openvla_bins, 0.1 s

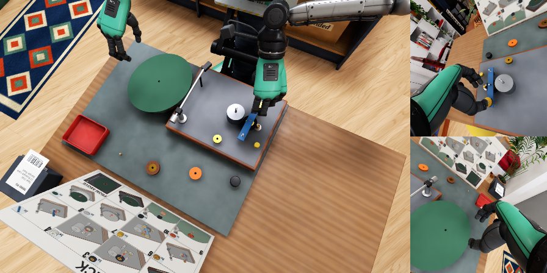R -205 -249 657, 6 29 95, -47 85 -23, 48, tips 15 15 125, 24 79 126, 7 79 125, -10 40 66, -21 39 59. L 142 -98 648, 5 30 95, 1 -96 30, 37, tips 15 -21 124, 24 -73 125, 7 -72 125, -10 -40 66, -21 -39 59. Base. Camera 1588, -6 -30 -95

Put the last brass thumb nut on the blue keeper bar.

128 128 128 128 128 128 129 128 128 128 128 128 128 128 128 128 128 128 128 128 128 128 126 131 127 126 117 91 98 128 128 128 128 128 128 128 128 128 128 128 128 128 128 128 128 128 128
